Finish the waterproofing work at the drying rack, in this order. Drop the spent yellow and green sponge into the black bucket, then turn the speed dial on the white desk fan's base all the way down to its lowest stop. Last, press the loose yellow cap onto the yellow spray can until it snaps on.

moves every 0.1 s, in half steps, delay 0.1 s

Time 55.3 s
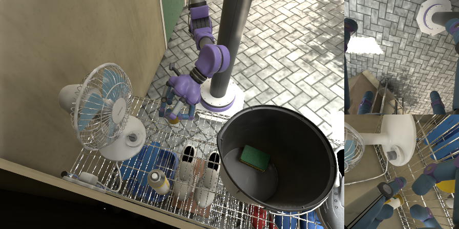C560 R482659343432563461574560468015t500500679i535500632m500534632r466500632 L670579435500600500400500498196t500610679i610500679m500390679r390500679

R514494507502496497500
R506500502
hold
hold
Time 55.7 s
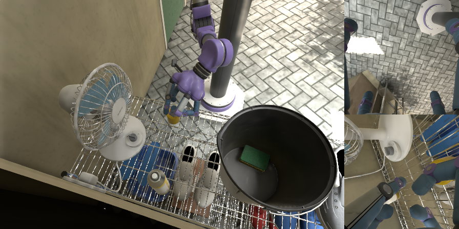C560 R485658344435565460576559471015t500500679i535500632m500534632r466500632 L670579435500600500400500498196t500610679i610500679m500390679r390500679

hold
hold
hold
hold
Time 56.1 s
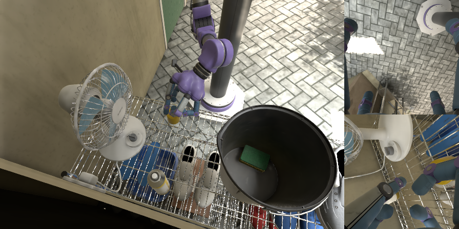C560 R485658344435565460576559471015t500500679i535500632m500534632r466500632 L670579435500600500400500498196t500610679i610500679m500390679r390500679

hold
hold
hold
hold
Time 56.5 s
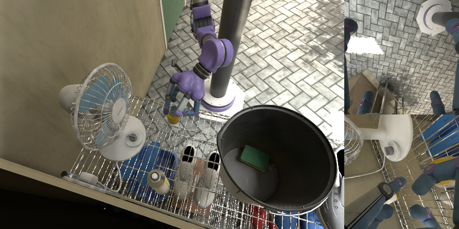C560 R485658344435565460576559471015t500500679i535500632m500534632r466500632 L670579435500600500400500498196t500610679i610500679m500390679r390500679

hold
hold
hold
hold
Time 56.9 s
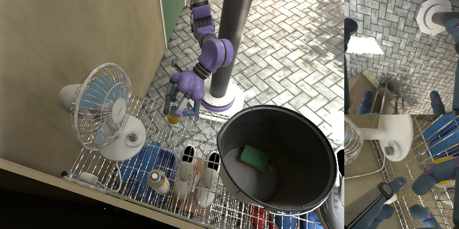C560 R485658344435565460576559471015t500500679i535500632m500534632r466500632 L670579435500600500400500498196t500610679i610500679m500390679r390500679

hold
hold
hold
hold
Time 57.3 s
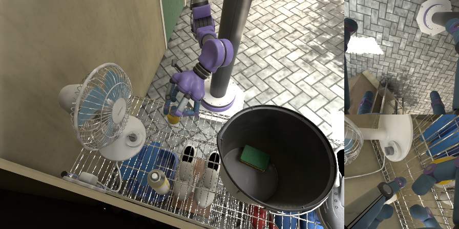C560 R485658344435565460576559471015t500500679i535500632m500534632r466500632 L670579435500600500400500498196t500610679i610500679m500390679r390500679

hold
hold
hold
hold
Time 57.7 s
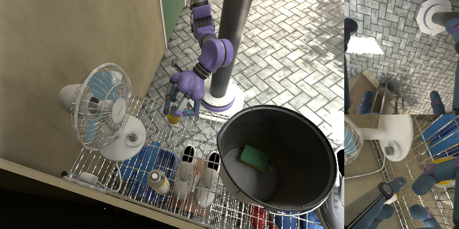C560 R485658344435565460576559471015t500500679i535500632m500534632r466500632 L670579435500600500400500498196t500610679i610500679m500390679r390500679

hold
hold
hold
hold
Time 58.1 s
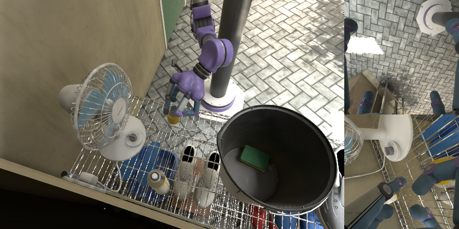C560 R485658344435565460576559471015t500500679i535500632m500534632r466500632 L670579435500600500400500498196t500610679i610500679m500390679r390500679

hold
hold
hold
hold
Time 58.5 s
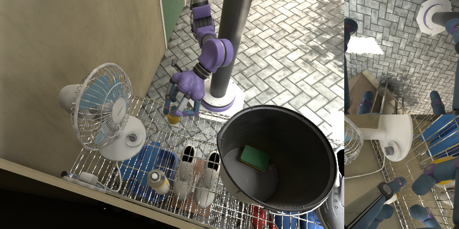C560 R485658344435565460576559471015t500500679i535500632m500534632r466500632 L670579435500600500400500498196t500610679i610500679m500390679r390500679

hold
hold
hold
hold
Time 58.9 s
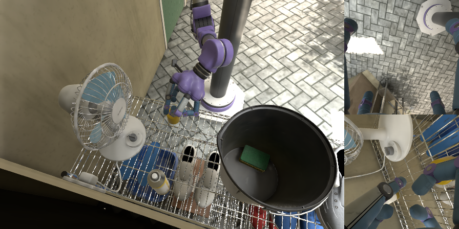C560 R485658344435565460576559471015t500500679i535500632m500534632r466500632 L670579435500600500400500498196t500610679i610500679m500390679r390500679

hold
hold
hold
hold
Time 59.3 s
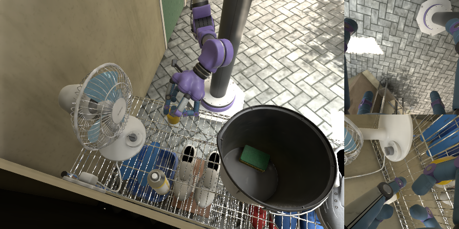C560 R485658344435565460576559471015t500500679i535500632m500534632r466500632 L670579435500600500400500498196t500610679i610500679m500390679r390500679

hold
Rt500491504i502500508m500502508r498500508
Rt500460511i516500530m500516530r484500530
Rt500422509i546500545m500547546r453500545
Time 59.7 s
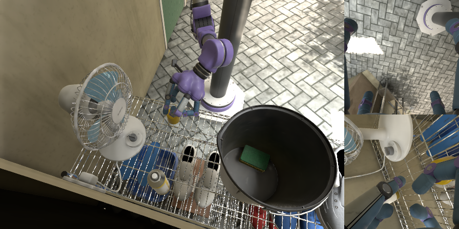C560 R485658344435565460576559471021t500494682i536500637m500535637r465500638 L670579435500600500400500498196t500610679i610500679m500390679r390500679

Rt500411498i566500536m500567537r433500536
Rt500432488m500553516r447500516
Rt500465489i528500502m500529501r472500501
Ri513499498m500513498r487500498
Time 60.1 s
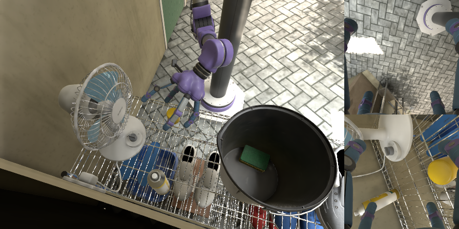C560 R485658344435565460576559471183t500398682i600501680m500600681r400500680 L670579435500600500400500498196t500610679i610500679m500390679r390500679

hold
hold
Rt500499500
Rt500502500i498500500m500498500r502500500
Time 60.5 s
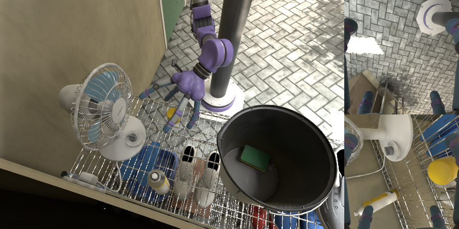C560 R485658344435565460576559471195t500391679i609500679m500610679r390500679 L670579435500600500400500498196t500610679i610500679m500390679r390500679

R504498505501498498500t500513500i488500500m500488500r512500500
R507496512503494495500r512500500
R511494519507488493500t500510500i489500500m500489500r511500500
R514494526510482488500t500505500i489500500m500490500r511500500
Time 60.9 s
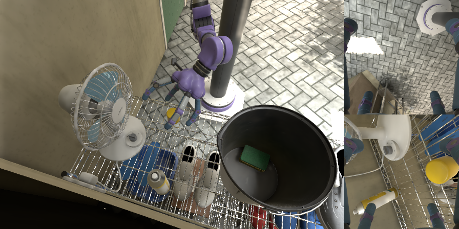C560 R486658345438567459578557475176t500403679i598500679m500598679r402500679 L670579435500600500400500498196t500610679i610500679m500390679r390500679

R513492528513474484500t500505500i489500500m500489500r511500500
R508492524513468484500t500505500i489500500m500489500r511500500
R503496517512466486500t500507500i489500500m500489500r511500500
R501500510510466488500t500507500i489500500m500489500r511500500
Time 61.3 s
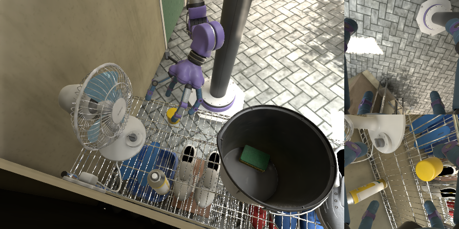C560 R489657351455577454587550499154t500410679i583500679m500584679r416500679 L670579435500600500400500498196t500610679i610500679m500390679r390500679

R498506506508464488500t500508500i489500500m500489500r511500500
R497510505508464488500t500508500i489500500m500489500r511500500
R497520505509466487500t500509500i488500500m500489500r512500500
R493530503509470487500t500509500i488500500m500488500r512500500
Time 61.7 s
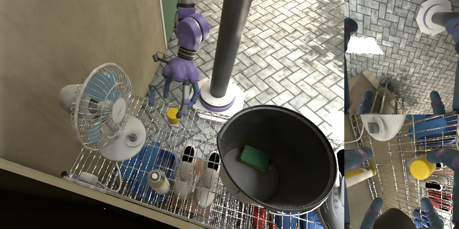C560 R489658352471581449588543521133t500419679i571500679m500572679r428500679 L670579435500600500400500498196t500610679i610500679m500390679r390500679

R493536503507478490500t500509500i488500500m500488500r512500500
R495536504t500509500i488500500m500488500r512500500
R499524502501496498500t500511500i495500500m500489500r506500500
Rt500512500i494500500m500494500r506500500
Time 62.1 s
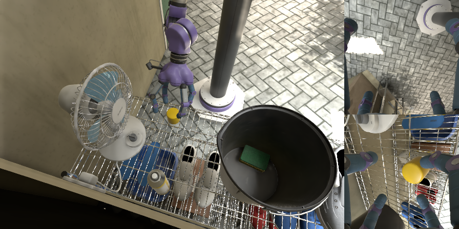C560 R489666352483585450586538534104t500433679i556500679m500557679r443500679 L670579435500600500400500498196t500610679i610500679m500390679r390500679

Rt500512500m500496500r504500500
R500502500t500502499i496500499m500496499r504500499
Rt500511497i482500495m500483495r518500495
Rt500503499i497500499m500497499r503500499
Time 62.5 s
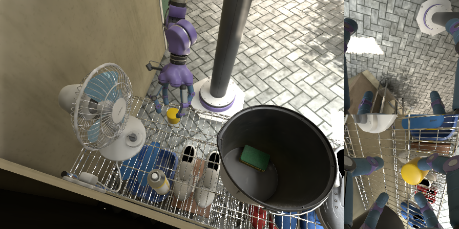C560 R489666352483585450586538534085t500443678i549500678m500548678r451500678 L670579435500600500400500498196t500610679i610500679m500390679r390500679

R500512500t500512497i487500496m500487496r513500496
R500528500t500499501i507500502m500508502r493500502
R500544500t500500501m500507502
R500550500t500498502i506500503m500507503r494500503
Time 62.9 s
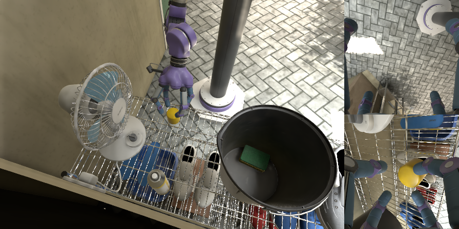C560 R489670352483585450586538534075t500450677i545500677m500545677r455500677 L670579435500600500400500498196t500610679i610500679m500390679r390500679

R500548500t500501500i497500500m500496500r503500500
R500540500t500500501i500500501m500499500r500500501
R500528500t500504500i496500500m500496500r504500500
R502518501
